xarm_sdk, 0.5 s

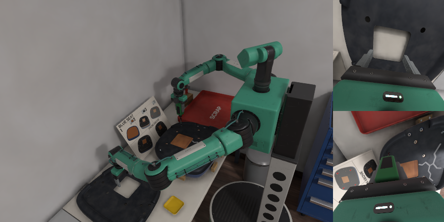R 589 -94 970, 1 -2 -100, -100 10 -1, 42. L 647 491 818, 0 -1 -100, 4 100 -1, 88. Base. Camera -120 1047 1877, 49 -67 -56, -84 -53 -10
right.set_servo_cartesian([588.8, -93.7, 970.2, -179.4, -1.1, -95.5])
right.set_gripper_position(323)
left.set_servo_cartesian([647.4, 490.9, 817.9, -179.6, 0.0, 177.9])
left.set_gripper_position(680)
base.move(0.0, 0.0, 0.0)

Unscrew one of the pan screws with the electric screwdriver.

right.set_servo_cartesian([589.2, -93.9, 962.9, -179.2, -0.9, -95.4])
right.set_gripper_position(245)
left.set_servo_cartesian([647.8, 490.7, 817.6, -179.6, -0.1, 177.8])
base.move(0.1, -0.1, 0.0)
